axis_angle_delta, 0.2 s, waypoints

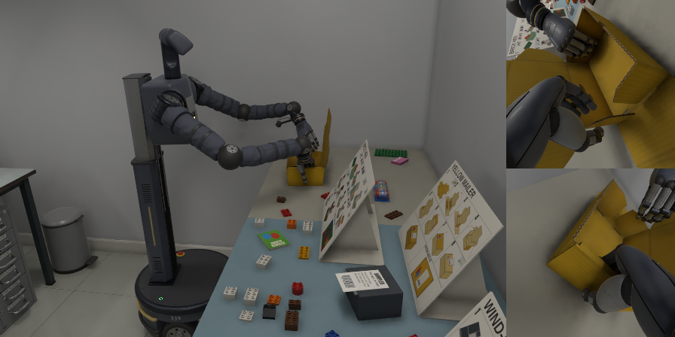R 608 -100 26, 14 0 -99, 1 100 0, 5, tips 13 38 123, 21 59 125, 3 59 124, -13 58 121, -28 59 109. L 647 133 91, 49 -2 -87, 4 100 0, 29, tips 15 -25 124, 21 -68 125, 4 -70 125, -13 -70 122, -28 -72 109. Base. Camera 550 -1775 726, -9 93 -36, 100 8 -5

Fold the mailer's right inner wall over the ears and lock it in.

right position: 0.0 0.0 -0.2; rotation: -0.43 0.88 -0.18 0.1; gripper: 0.0; thumb: 0.2 0.9 -0.3; index: 0.0 -0.7 -0.2; middle: 0.0 -0.2 -0.1; ring: 0.0 -0.1 0.0
left position: 0.2 0.0 -2.3; rotation: 0.84 -0.41 -0.34 0.1; gripper: 2.5; thumb: 0.0 0.1 0.0; index: 0.0 -0.1 0.0; middle: 0.0 0.1 0.0; ring: 0.0 0.1 0.0; little: 0.0 0.0 0.0
